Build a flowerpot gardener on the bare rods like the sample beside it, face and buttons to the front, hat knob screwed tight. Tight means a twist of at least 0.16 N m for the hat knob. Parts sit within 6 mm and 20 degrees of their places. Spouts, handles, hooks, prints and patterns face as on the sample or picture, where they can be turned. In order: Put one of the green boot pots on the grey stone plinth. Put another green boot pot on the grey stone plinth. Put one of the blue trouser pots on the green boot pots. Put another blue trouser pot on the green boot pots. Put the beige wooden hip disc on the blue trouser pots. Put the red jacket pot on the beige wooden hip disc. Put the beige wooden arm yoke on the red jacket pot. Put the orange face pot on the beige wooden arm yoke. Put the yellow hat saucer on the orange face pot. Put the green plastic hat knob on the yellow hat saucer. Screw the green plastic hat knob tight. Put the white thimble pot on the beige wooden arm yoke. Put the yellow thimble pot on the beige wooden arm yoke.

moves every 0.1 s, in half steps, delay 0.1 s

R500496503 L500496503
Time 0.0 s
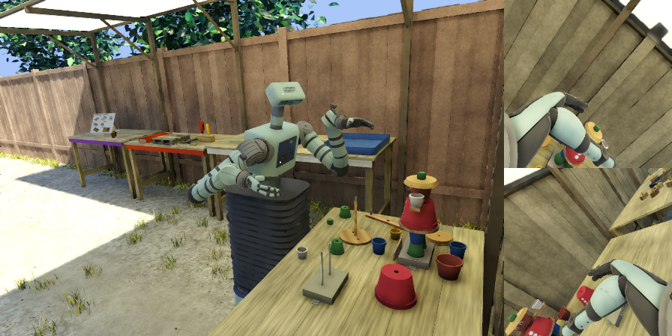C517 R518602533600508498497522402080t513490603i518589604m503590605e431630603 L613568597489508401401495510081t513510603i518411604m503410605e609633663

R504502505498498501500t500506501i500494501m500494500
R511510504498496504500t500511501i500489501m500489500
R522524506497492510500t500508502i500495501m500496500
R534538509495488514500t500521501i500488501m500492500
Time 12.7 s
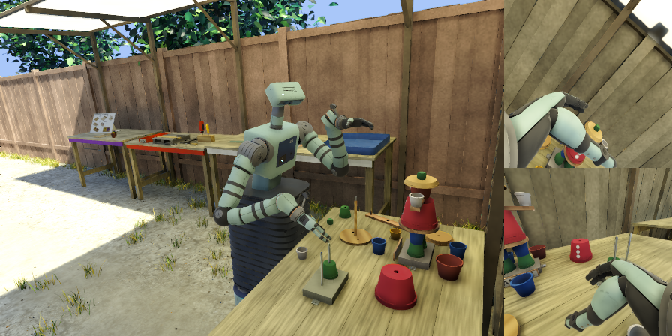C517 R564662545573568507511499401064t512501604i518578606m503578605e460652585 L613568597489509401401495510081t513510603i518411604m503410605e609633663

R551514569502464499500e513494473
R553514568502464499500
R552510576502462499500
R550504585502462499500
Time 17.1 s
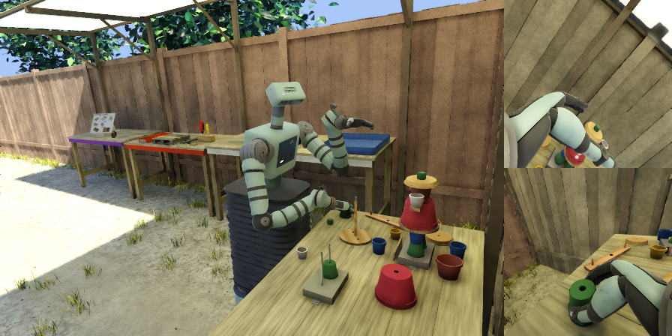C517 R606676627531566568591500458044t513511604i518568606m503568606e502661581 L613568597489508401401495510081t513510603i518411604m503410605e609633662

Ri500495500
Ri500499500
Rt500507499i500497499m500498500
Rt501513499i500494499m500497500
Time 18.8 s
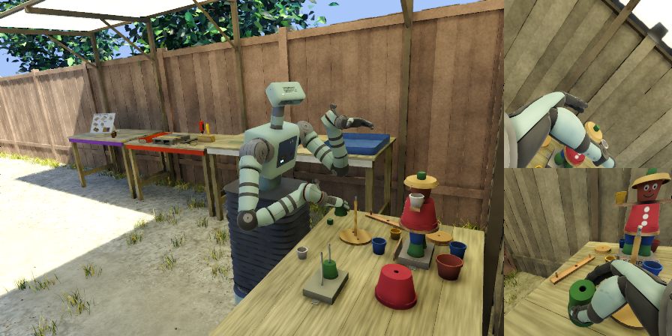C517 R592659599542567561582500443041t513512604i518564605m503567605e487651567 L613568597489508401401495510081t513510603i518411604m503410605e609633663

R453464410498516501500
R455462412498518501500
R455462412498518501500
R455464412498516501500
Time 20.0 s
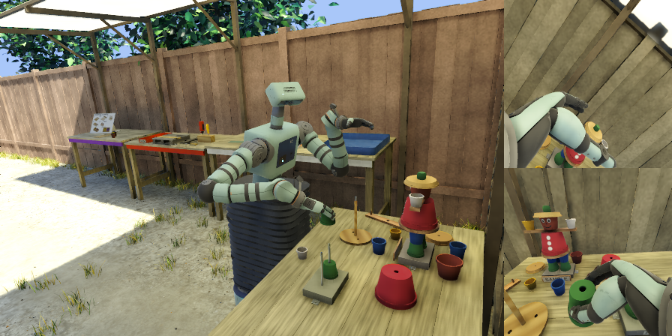C517 R563637534562568539553500415041t513512604i518564605m503567605e451610556 L613568597489509401401495510081t513510603i518411604m503410605e609633662

R461476404500526500500
R461482404499526498500
R463486403499528498500
R465490399500532500500
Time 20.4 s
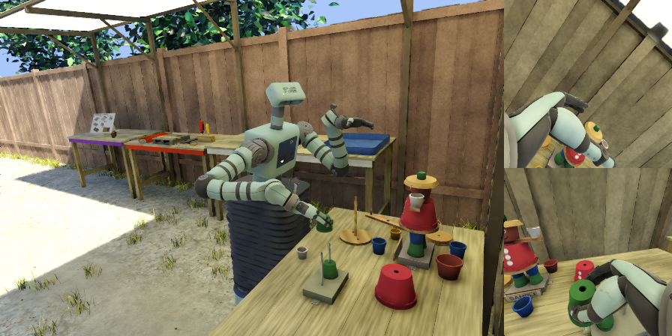C517 R555633512569567526536500407041t513512604i518564605m503567605e450606556 L613568597489508401401495510081t513510603i518411604m503410605e609633662

R468492399499532498500
R470504405500532497500
R473520416500528497500
R480538440499520498500
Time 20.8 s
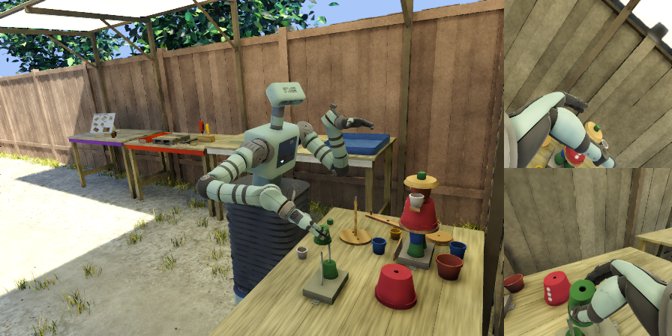C517 R550634492574566513516501401041t513512604i518564605m503567605e452606554 L613568597489509401401495510081t513510603i518411604m503410605e609633662

R491556474498510501500
R498556497
R501540504
R501522504
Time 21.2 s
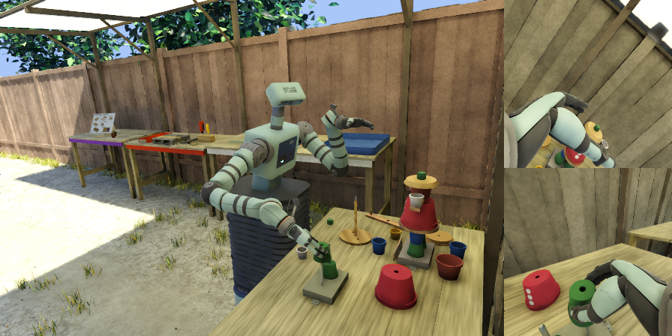C517 R548645486575566508510500401041t513512604i518564605m503567605e455613554 L613568597489509401401495510081t513510603i518411604m503410605e609633662

hold
R498500504
R498498504500502500500
hold
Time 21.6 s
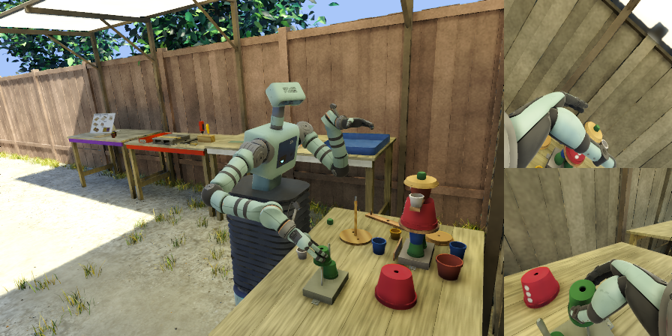C517 R548647486575566507510500400041t513512604i518564605m503567605e456615554 L613568597489508401401495510081t513510603i518411604m503410605e609633662

hold
hold
R501500504500500503500
R499506506
R498510504
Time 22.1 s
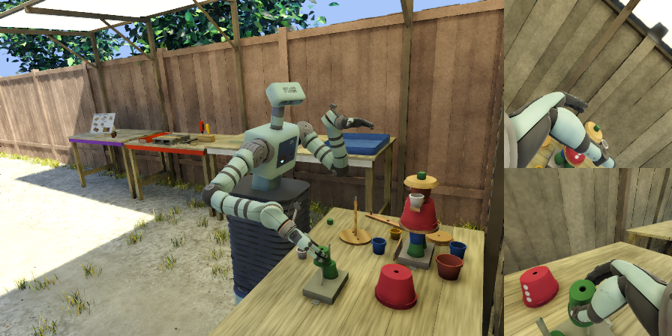C517 R548648486574567507509500400041t513512604i518564605m503567605e456616554 L613568597489509401401495510081t513510603i518411604m503410605e609633662

R498514504498500501500
R500520503
R500526503
R500540503
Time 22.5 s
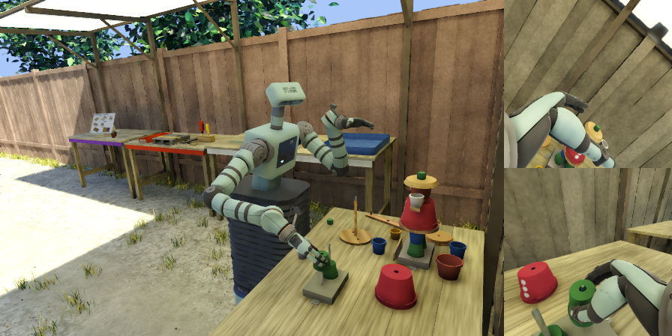C517 R548653487573568507509500400041t513512604i518564605m503567605e456618555 L613568597489509401401495510081t513510603i518411604m503410605e609633662

R500554503
R500556503
R500548503
R500536503
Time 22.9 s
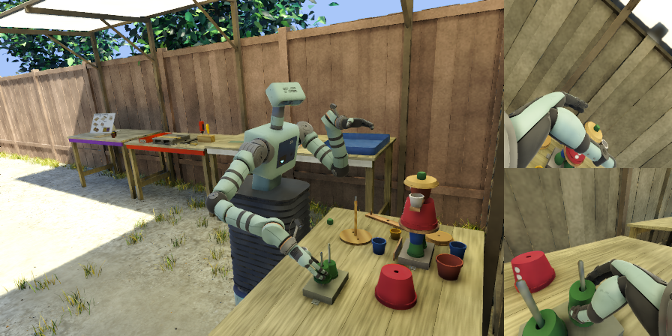C517 R548665487574567507509500400041t513512604i518564605m503567605e459624557 L613568597489509401401495510081t513510603i518411604m503410605e609633662

R500522503
R500508503
hold
hold
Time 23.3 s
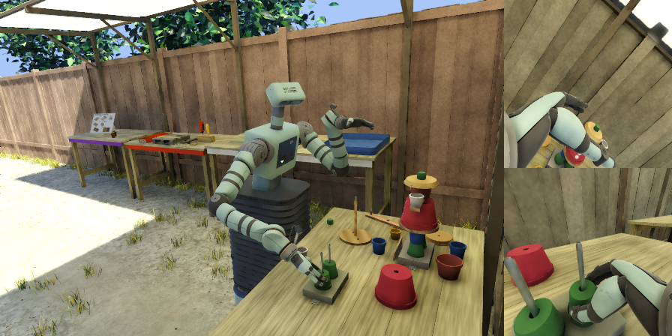C517 R548669487573567507509500400041t513512604i518564605m503567605e460628557 L613568597489508401401495510081t513510603i518411604m503410605e609633662

Rt501511499i499493499m501496499
Rt500504500i500498500m500499500
Rt500499500i500501500m500501500
Rt500499500i500501500m500502500
Rt500498500i500502500m500502500
Rt500498500i500502500m500503500
Rt500495500i500507500m500505500
Rt500493500i500509500m500507500
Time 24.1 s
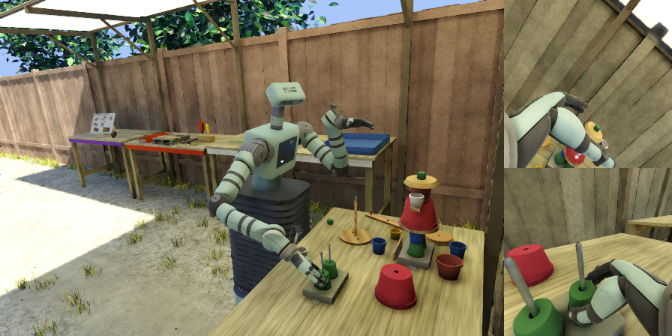C517 R548669487573568507509500400047t513509604i518567605m503570605e460628557 L613568597489509401401495510081t513510603i518411604m503410605e609633662

hold
hold
hold
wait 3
R490488503t500496500i500504500m500504501
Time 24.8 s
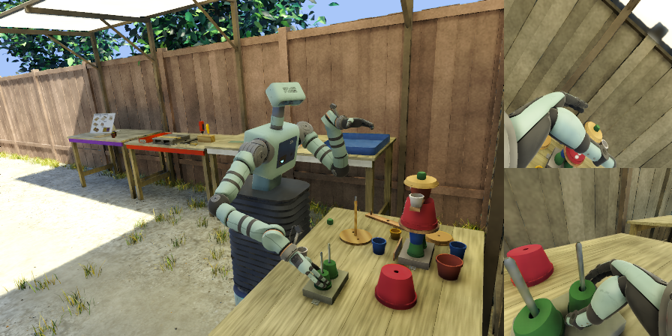C517 R548669487573568507509500400060t513502605i518576605m503576605e460628557 L613568597489509401401495510081t513510603i518411604m503410605e609633662

R480480503
R469472505500498500500m500503500
R461462514500496500500e465464506
R463458540500494500500
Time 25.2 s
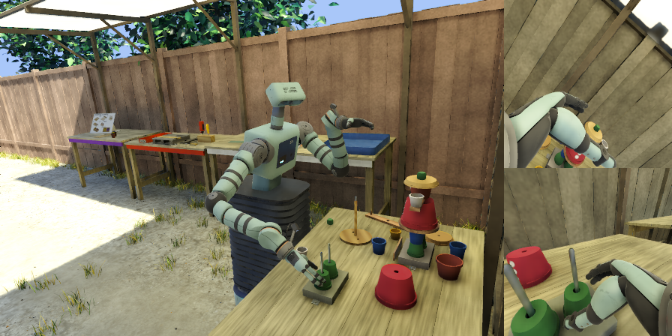C517 R544666487573567507509500400068t513499604i518579605m503580606e457624558 L613568597489508401401495510081t513510603i518411604m503410605e609633662

R474460566500490500500
R494466586500486500500
R514474596500484500500
R534482597502484499500
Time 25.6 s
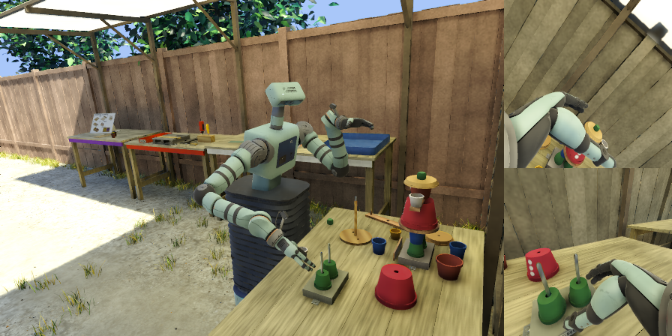C517 R538658499573568512516500401068t513498604i518579605m503580605e446617563 L613568597489508401401495510081t513510603i518411604m503410605e609633662

R551486592500486497500
R567492580500490497500
R580496568502492496500
R589500556
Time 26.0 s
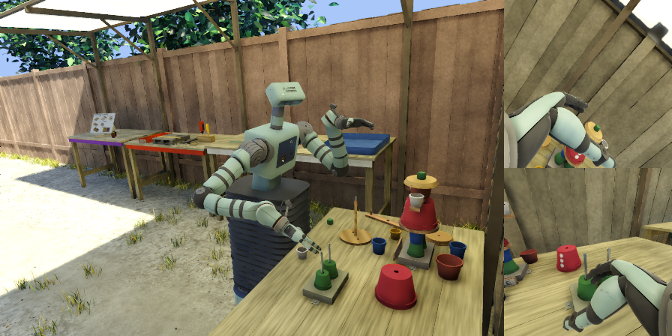C517 R550656520572567519526500403068t513498604i518579605m503580605e448628568 L613568597489509401401495510081t513510603i518411604m503410605e609633662

R593504545500496497500
R597508537500498497500
R597510530500500497500
R597512527500500497500
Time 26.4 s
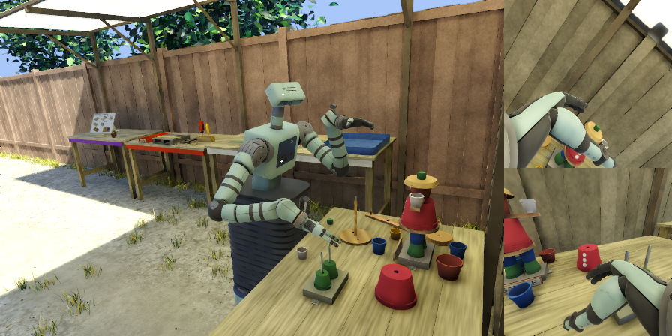C517 R569658529573565521528500404068t513498604i518579605m503580605e460639566 L613568597490509401401495510081t513510603i518411604m503410605e609633662

R597512527500500497500
R595510527502502496500
R589508523
R577508520
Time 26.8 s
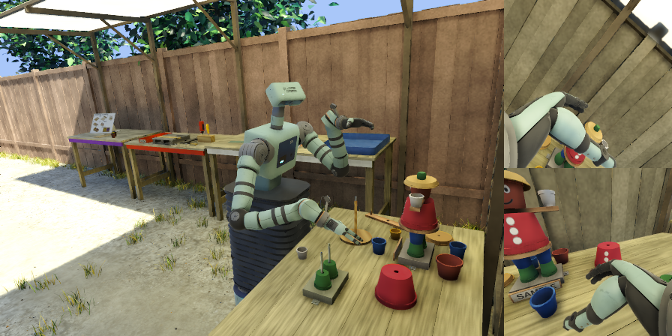C517 R593662535574563521527500404068t513498604i518579605m503580605e486652568 L613568597490509401401495510081t513510603i518411604m503410605e609633662

R560506518499500498500
R542502513
R527500510 L498496504
R512498506
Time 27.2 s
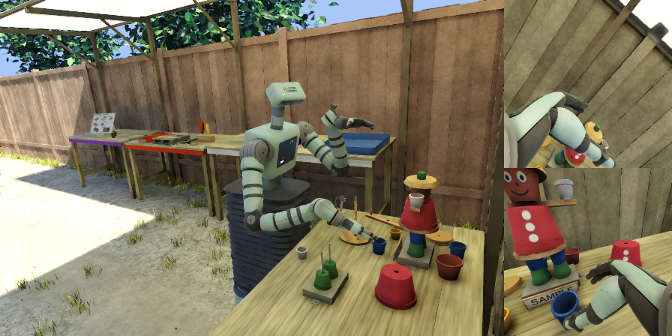C517 R605663538575563521527500404068t513498604i518579605m503580605e496654570 L613568597489509401401495510081t513510603i518411604m503410605e609633662

hold
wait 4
R498496501
hold
hold
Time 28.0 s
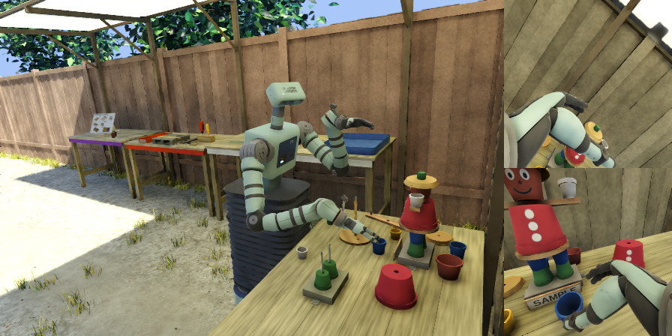C517 R606664538575563521527500404068t513498604i518579605m503580605e496654570 L613568597489508401401495510081t513510603i518411604m503410605e609633662

hold
R505504504
R512512506
R522522509
R527532510
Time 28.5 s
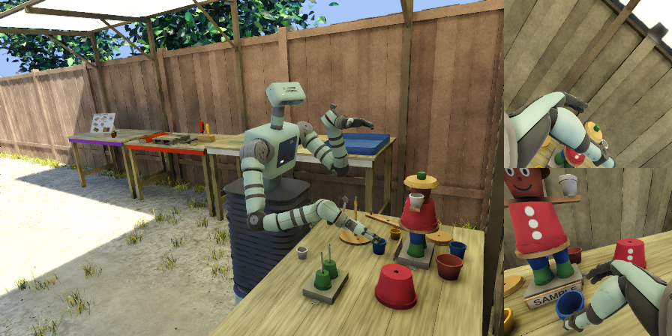C517 R608666539575563521527500404068t513498604i518579605m503580605e499655571 L613568597489509401401495510081t513510603i518411604m503410605e609633662

R527536510500502497500
R523534508
R515526506500500500500
R509518506
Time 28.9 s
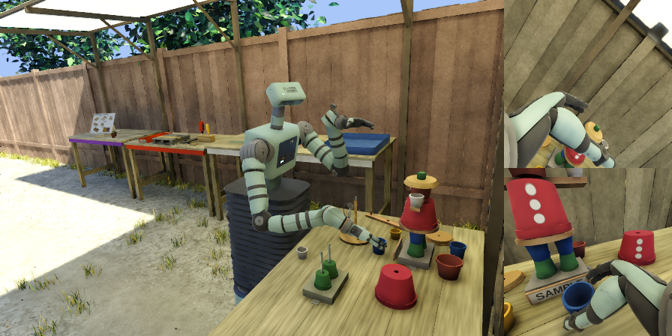C517 R613673540576562521526500404068t513498604i518579605m503580605e503657574 L613568597489509401401495510081t513510603i518411604m503410605e609633662

R505508504
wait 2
Rt500503500i500497500m500497500
Rt500505500i500495500m500495500
Ri500495500m500495500
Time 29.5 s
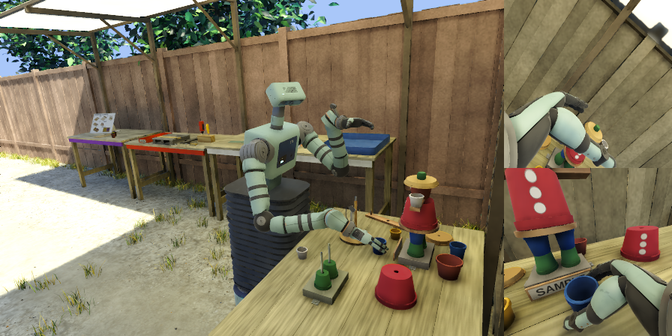C517 R615676541576562521527500404065t513500605i518578605m503578605e504657575 L613568597489508401401495510081t513510603i518411604m503410605e609633662

Rt499505500i500495500m500495500
Rt499505500i500495500m500495500
Rt500505500i500495500m500495500
Rt500504500i500495500m500495500
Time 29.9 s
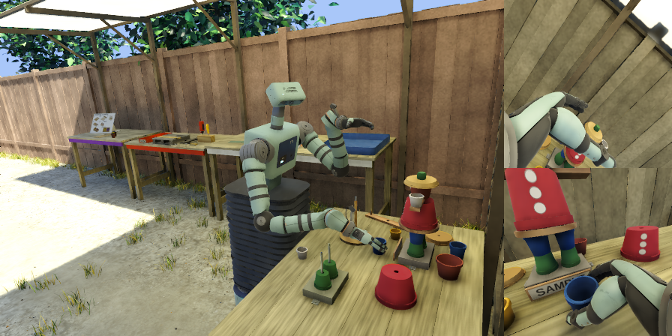C517 R615676541576562521527500404053t512506605i518571605m503572605e504657575 L613568597489508401401495510081t513510603i518411604m503410605e609633662

Rt500504500i500495500m500495500
Rt500504500i500495500m500495500
Rt500499500i500499500m500495500
Rt500499500i500501500m500495500
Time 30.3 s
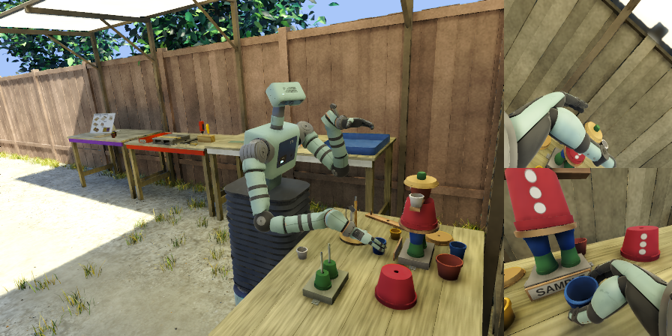C517 R615676541576562521527500404045t513509605i518567605m503566605e504657575 L613568597489508401401495510081t513510603i518411604m503410605e609633662

Rt500504500i500498500m501500500
Rt501511499i500494499m500500499
Rt501516498i500491499m500498499
R498494501m500496499
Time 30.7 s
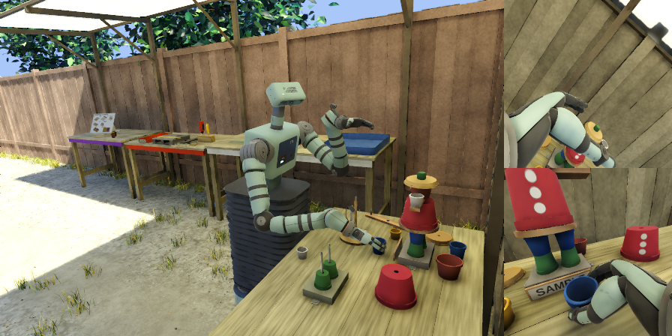C517 R614676541576562521527500404044t513510604i518566605m504566605e504657575 L613568597489508401401495510081t513510603i518411604m503410605e609633662

R498486501t501514498i499490499m500494499
R497476500
R489460496500504500500
R482448489500506500500e492490486
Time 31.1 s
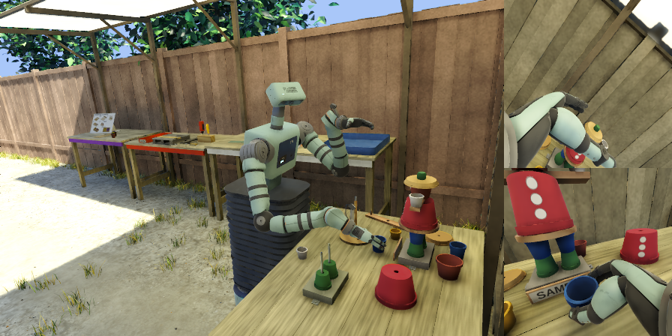C517 R614673540576562521526500403043t513510604i517566605m503565605e504657574 L613568597489508401401495510081t513510603i518411604m503410605e609633662

R465440476500510500500e483488483
R451436467500514500500e476490485
R443434460500516500500e474492485
R441432457500518500500e476490485
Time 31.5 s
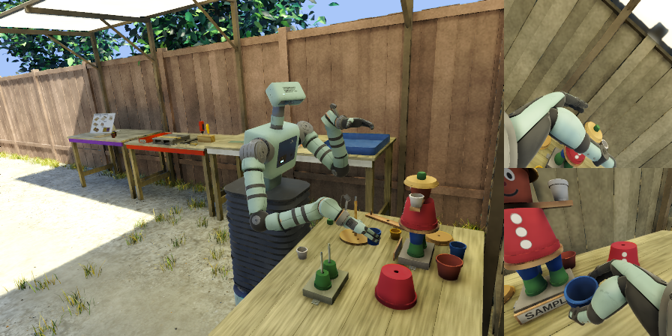C517 R605660533577562514518501402043t513510604i517566605m503565605e500655572 L613568597489508401401495510081t513510603i518411604m503410605e609633662

R438434456498518501500e478488484
R437436455498520501500e478488484
R435438453500520500500e478486484
R433440453499520498500e478484484
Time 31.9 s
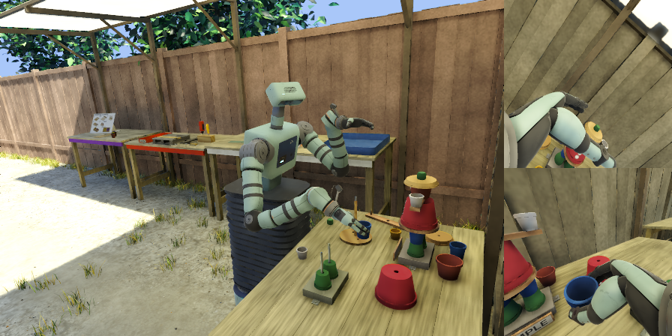C517 R592647523578562503503500400043t513510604i517566605m503565605e494653568 L613568597489508401401495510081t513510603i518411604m503410605e609633662

R432446451500520500500e478486484
R429454448500522500500e478486484
R428460446498522501500
R426466448498522501500
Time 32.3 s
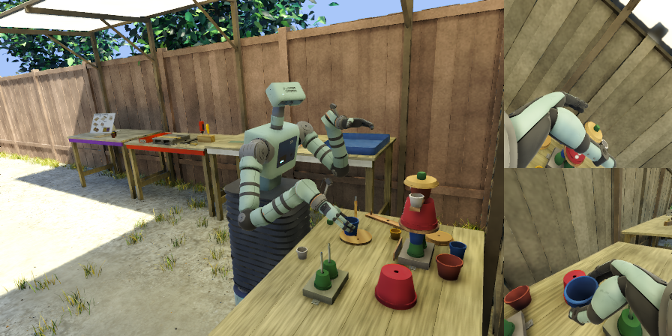C517 R577636510578562491488500401043t513510604i517566605m503565605e488649565 L613568597489509401401495510081t513510603i518411604m503410605e609633662

R422476445500524500500t500515498
R422486445500524500500
R425490446498524501500
R429494448498522501500e476490498
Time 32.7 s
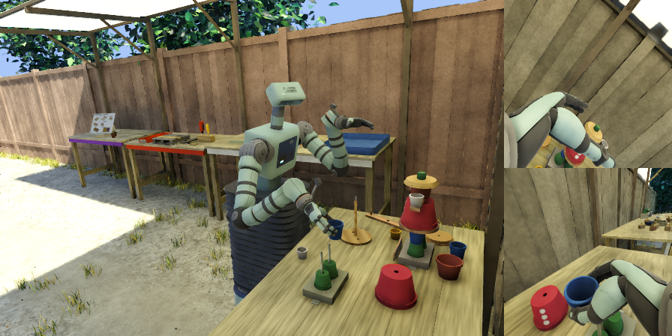C517 R560632497575562478471500404043t512510604i517566605m503565605e482647563 L613568597489508401401495510081t513510603i518411604m503410605e609633662

R441500457500518500500e477492499
R453506467500516500500e485496504
R473512483
R488514494498504501500
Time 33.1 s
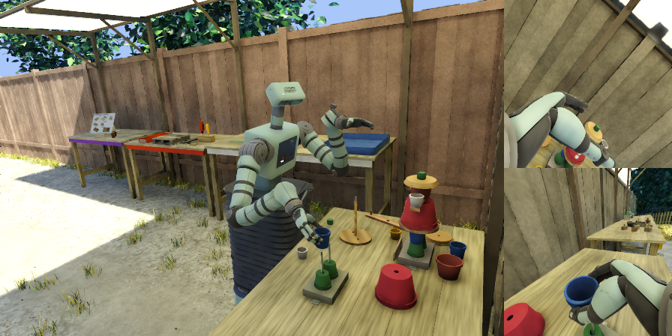C517 R548634487571563468459500409043t512510604i517566605m503565605e477645564 L613568597489508401401495510081t513510603i518411604m503410605e609633662

R497508500
R500500503
hold
hold
hold
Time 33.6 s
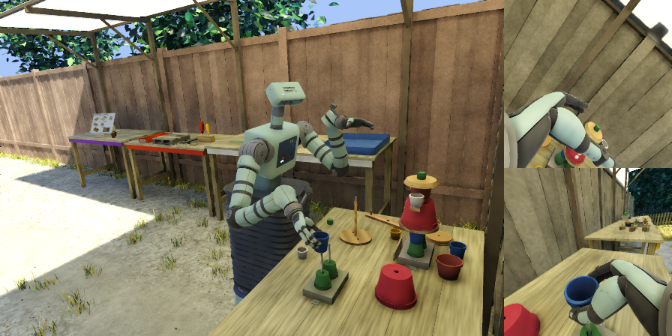C517 R547636487571563467458500409043t512510604i517566605m503565605e476646565 L613568597489509401401495510081t513510603i518411604m503410605e609633663

hold
hold
R502494503
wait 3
R500498503500500497500
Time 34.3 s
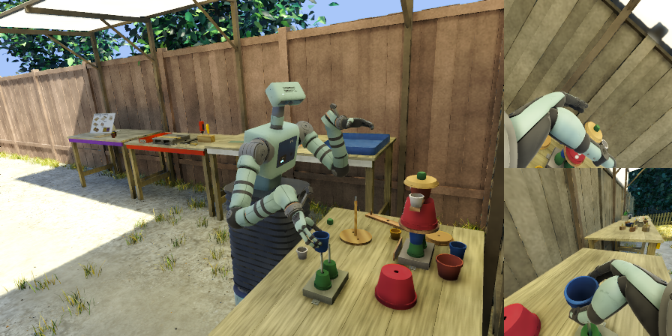C517 R547636487571563467458500409043t512510604i517566605m503565605e477646565 L613568597489509401401495510081t513510603i518411604m503410605e609633663

R500502503499500496500
R500502503499500496500
R500504503499500496500
R498508501
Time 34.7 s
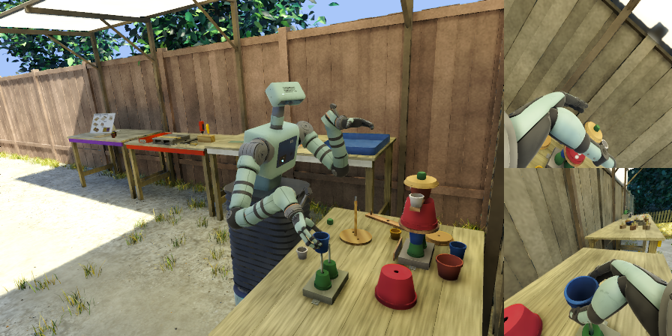C517 R548637487573560467458501409043t512510604i517566605m503565605e476647566 L613568597489509401401495510081t513510603i518411604m503410605e609633663

R498512501
R500518503
R500526503
R500540503
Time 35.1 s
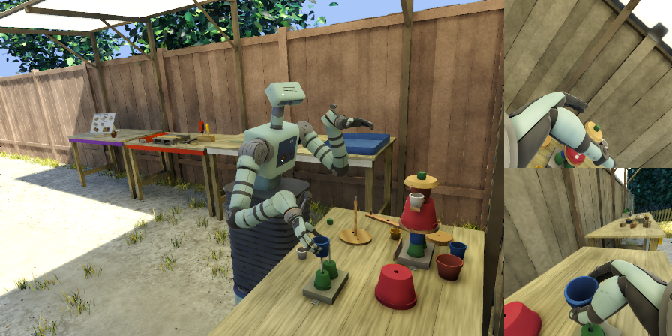C517 R547642487573560467458501409043t512510604i517566605m503565605e476649568 L613568597489509401401495510081t513510603i518411604m503410605e609633663

R500552503
R500552503
R500546503e498510514
R500534503e497506510
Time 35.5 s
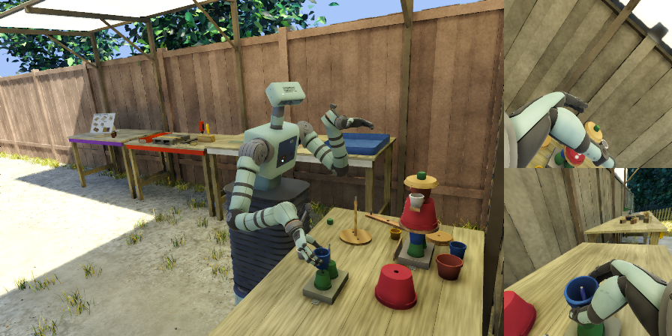C517 R548652487573560467458501409043t512510604i517566605m503565605e475651572 L613568597489509401401495510081t513510603i518411604m503410605e609633663

R500522503e499504506
R500508503
hold
hold
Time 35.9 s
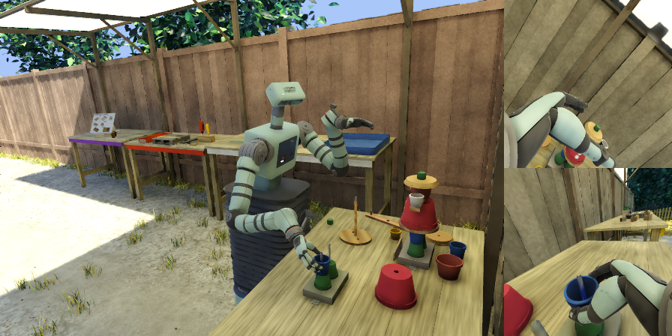C517 R547657487573560467458501409043t512509604i518566606m503565605e475652574 L613568597489508401401495510081t513510603i518411604m503410605e609633662

Rt501507500i500495500m500497500
Rt501500500i500499500m500499500
Rt500499500i500501500m500501500
Rt500499500i500502500m500502500
Rt500499500i500502500m500503500
Rt500498500i500503500m500503500
Rt500493500i500509500m500509500
Rt500493500i500510500m500510500
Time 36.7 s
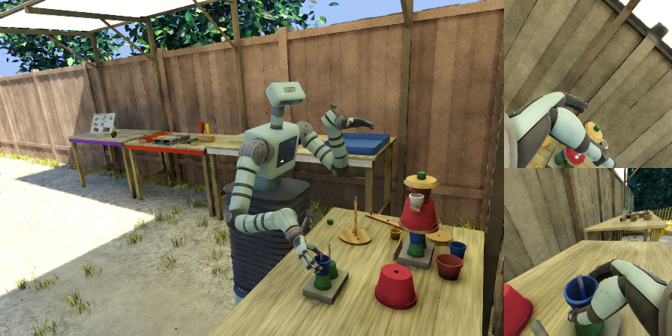C517 R548657487573560467458501409050t512507604i518570606m503569605e475652573 L613568597489509401401495510081t513510603i518411604m503410605e609633662

hold
hold
hold
hold
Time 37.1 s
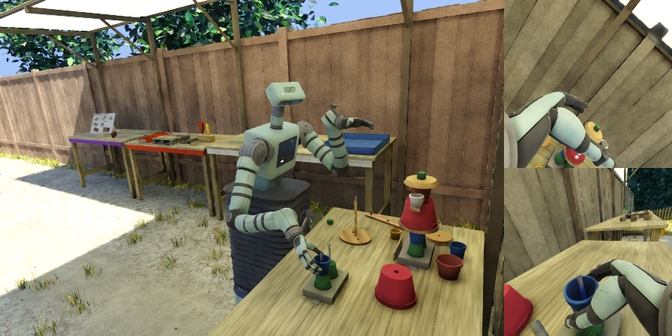C517 R548657487573560467458501409065t512500604i518578606m503578605e475652573 L613568597489508401401495510081t513510603i518411604m503410605e609633662

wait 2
R490488507 L506488508502500499500t500495501i500505501m500505500
R481480511 L514480512504498499500
R470472517 L523468518507498500500i500505501m500505500e529464496
R463466520 L532454523509496498500t500495500i500505500m500505500e541446495
